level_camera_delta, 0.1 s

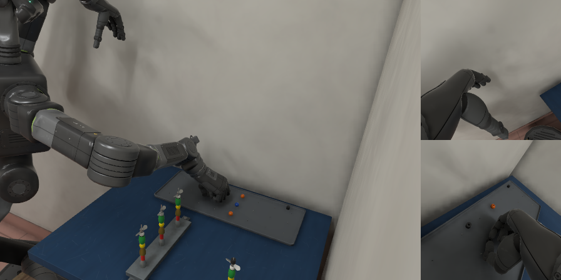R 56 689 922, 2 99 17, 99 0 -15, 1, tips 18 34 106, 19 56 108, 7 43 72, -10 40 64, -21 39 58. L -301 225 1085, -5 99 9, -44 6 -90, 96, tips 15 12 123, 21 -106 124, 4 -106 125, -13 -107 122, -28 -104 102. Base. Camera 693, 3 45 89, 100 -6 0

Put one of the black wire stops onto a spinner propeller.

R500500500500500500499t500502499i501496499m500500497r500500497l501500498 L500500500 B500500500
